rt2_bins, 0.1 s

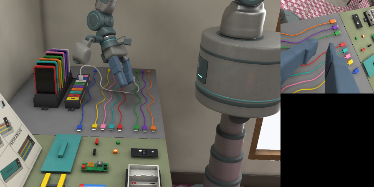R 459 112 115, -38 51 -77, 63 75 19, 22. Base. Camera 444 1160 539, -4 -91 -40, -100 2 4

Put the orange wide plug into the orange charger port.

0 117 142 126 141 139 102 194 128 128 128
